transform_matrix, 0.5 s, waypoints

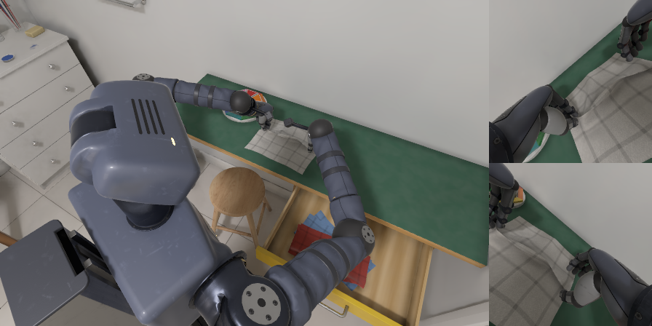R 641 67 874, 2 7 -100, 91 41 4, 40, tips 14 19 125, 22 74 125, 4 74 125, -13 74 122, -28 77 109. L 585 251 873, 6 -5 -100, -99 -17 -5, 0, tips 15 -37 125, 22 -50 126, 4 -49 125, -13 -47 121, -28 -49 109. Base. Camera 39 -277 1643, 38 47 -80, 74 -67 -5
right matrix: -0.416 0.909 0.015 0.641 0.908 0.414 0.072 0.067 0.059 0.044 -0.997 0.874; gripper: 0.040; thumb: 0.014 0.019 0.125; index: 0.022 0.074 0.125; middle: 0.004 0.074 0.125; ring: -0.013 0.074 0.122; little: -0.028 0.077 0.109
left matrix: 0.163 -0.985 0.056 0.585 -0.985 -0.166 -0.052 0.251 0.061 -0.047 -0.997 0.873; gripper: 0.000; thumb: 0.015 -0.037 0.125; index: 0.022 -0.050 0.126; middle: 0.004 -0.049 0.125; ring: -0.013 -0.047 0.121; little: -0.028 -0.049 0.109
base: 0.000 0.000 0.000

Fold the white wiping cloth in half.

right matrix: -0.416 0.909 0.015 0.641 0.907 0.414 0.072 0.067 0.059 0.044 -0.997 0.876; gripper: 0.039; index: 0.021 0.074 0.126; middle: 0.004 0.074 0.126; ring: -0.013 0.075 0.122
left matrix: 0.163 -0.985 0.055 0.585 -0.985 -0.166 -0.052 0.251 0.061 -0.046 -0.997 0.877; thumb: 0.016 -0.051 0.121; index: 0.020 -0.042 0.123; middle: 0.004 -0.046 0.124; ring: -0.013 -0.048 0.122; little: -0.028 -0.050 0.109
base: 0.000 0.000 -0.001
